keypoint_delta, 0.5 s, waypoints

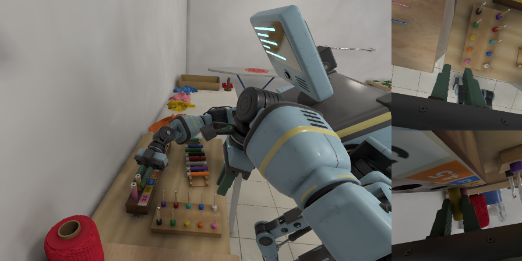R -176 500 573, -30 42 -86, 94 0 -33, 16. L 77 342 391, -26 97 1, 7 1 100, 21. Base. Camera 567, 2 45 89, 100 -4 0

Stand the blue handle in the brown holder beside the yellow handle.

R501500502490501504510500496 L500500500
